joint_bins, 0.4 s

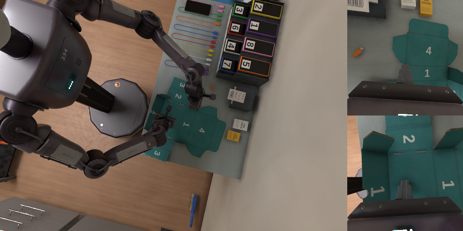R joints 45 17 -75 64 -54 -17 27, 465 11 17, 0 38 -93, 100 -1 0, 0. L joints 44 20 -52 58 -52 -37 91, 616 112 78, 30 -17 -94, -4 -98 17, 0. Torso joints 928. Base. Camera 551 -105 1246, -4 11 -99, 94 33 -1

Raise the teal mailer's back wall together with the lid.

128 128 128 128 128 128 128 0 123 130 126 134 133 126 128 0 128 128 128 128
